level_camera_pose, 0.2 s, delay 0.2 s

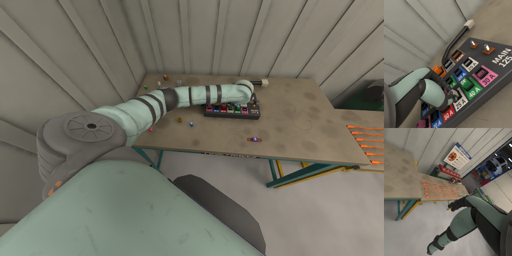R 583 198 -62, 0 100 0, 87 0 50, 81, tips 13 -10 103, 18 89 104, 3 90 105. L 197 512 477, 0 100 0, -6 0 -100, 1, tips 13 -28 104, 14 -46 105, 6 -38 53. Base. Camera 575, -2 83 55, 100 3 0
R646550235500600500587500550081t500500500i500500500m500500500 L549628369500600500494500400001t500500500i500500500m500500500 B500500500

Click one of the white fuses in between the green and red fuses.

L549628369500600500494500400005t499503501i499497500
